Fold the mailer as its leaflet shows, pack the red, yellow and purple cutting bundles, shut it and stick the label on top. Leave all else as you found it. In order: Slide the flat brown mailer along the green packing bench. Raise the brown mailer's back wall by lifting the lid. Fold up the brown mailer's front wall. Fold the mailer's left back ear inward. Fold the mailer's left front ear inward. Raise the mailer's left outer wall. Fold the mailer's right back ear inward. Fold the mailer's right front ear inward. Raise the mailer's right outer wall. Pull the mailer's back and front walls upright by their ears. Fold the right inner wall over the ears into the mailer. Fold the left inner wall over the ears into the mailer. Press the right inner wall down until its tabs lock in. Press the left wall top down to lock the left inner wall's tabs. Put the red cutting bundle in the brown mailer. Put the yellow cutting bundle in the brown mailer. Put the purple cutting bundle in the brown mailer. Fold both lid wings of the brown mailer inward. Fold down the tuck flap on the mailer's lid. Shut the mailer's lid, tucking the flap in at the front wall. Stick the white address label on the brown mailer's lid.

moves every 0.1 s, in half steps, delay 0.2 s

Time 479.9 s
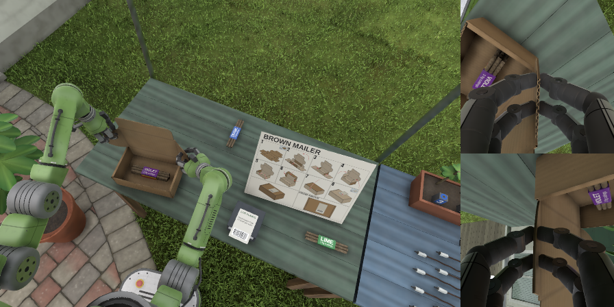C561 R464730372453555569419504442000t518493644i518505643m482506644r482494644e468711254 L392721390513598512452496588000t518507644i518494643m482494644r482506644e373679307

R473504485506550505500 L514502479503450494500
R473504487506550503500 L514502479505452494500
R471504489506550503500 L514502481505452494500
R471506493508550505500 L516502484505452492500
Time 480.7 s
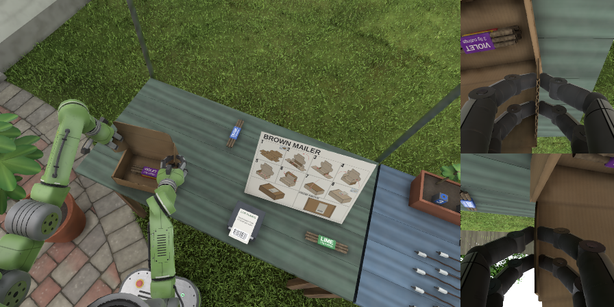C561 R455731368510548587401502510000t518493644i518505643m482506644r482494644e462713238 L397722383507597524406498534000t518506644i518494643m482494644r482506644e375684295

R490522485530512497500 L499520470529490489500
R492526477537502494500e506514479 L494526463535500492500e475568407
R494528477537500492500 L494528463535502492500
R494530479537498492500 L494530465535502492500
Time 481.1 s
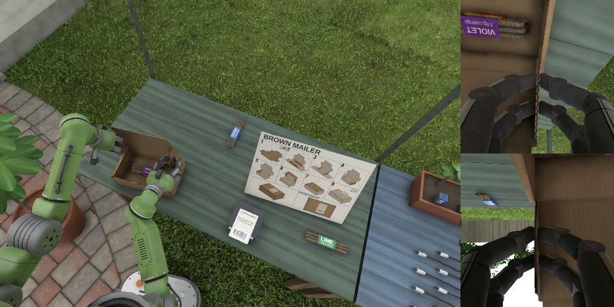C561 R453734366526533591404499528000t518493644i518505643m482506644r482494644e462716235 L398725378508591540401502517000t518506644i518494643m482494644r482506644e373694281

R494528483533498493500 L493526469533500493500
R493518489521498496500 L496516479523500496500
R494508495508498499500 L499506490
hold
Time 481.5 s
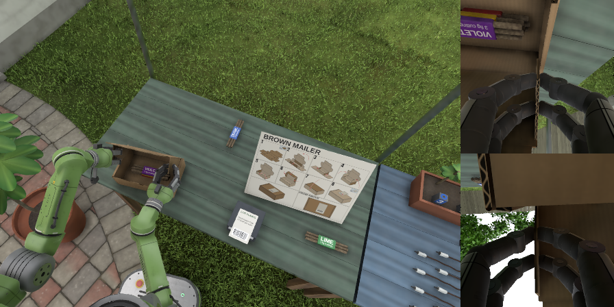C561 R452738362527509596404498527000t518493644i518505644m482506644r482494644e464721232 L396730372513579560402503517000t518506644i518494643m482494644r482506644e368703263

R498502498 L500498498500502500500
hold
hold
Rt500524484i500467477 Lt500482489i500527483m500528482r500472482
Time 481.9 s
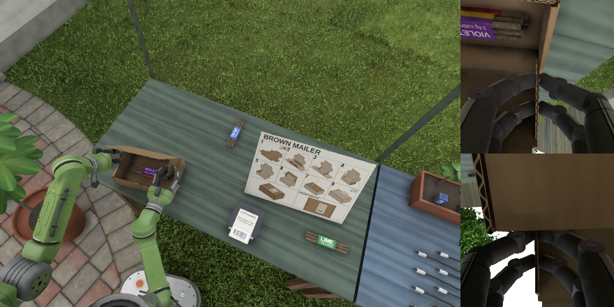C561 R452739362527507596404498527000t518493644i518505644m482506644r482494644e464721231 L396730372513578561402503518000t518506644i518494643m482494644r482506644e368704262

Lt500494497i500510495m500510495r500489495
Lt500501500i500500501m500499500r500500501
L502500498i500499500r500501500
Lt500501500i500498500m500499500r500501500
